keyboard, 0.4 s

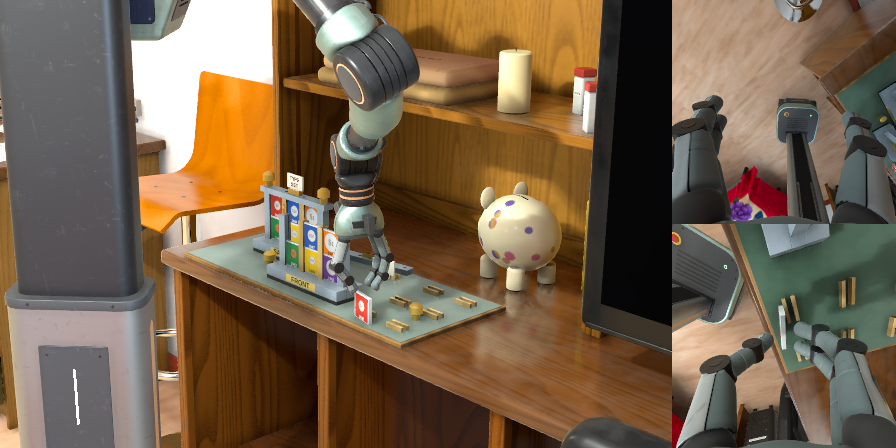R 45 660 1828, 7 100 3, 88 -7 47, 22, tips 0 -20 146, 12 19 147, -12 19 147. L -498 457 2286, 0 100 0, 100 0 -7, 126, tips 0 75 145, 12 -74 147, -12 -74 147. Base. Camera 741, 0 29 96, 100 0 0

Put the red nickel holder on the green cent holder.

R> f23 s1 x13 thumb 0 7 0 index 0 -8 0 middle 0 -8 0
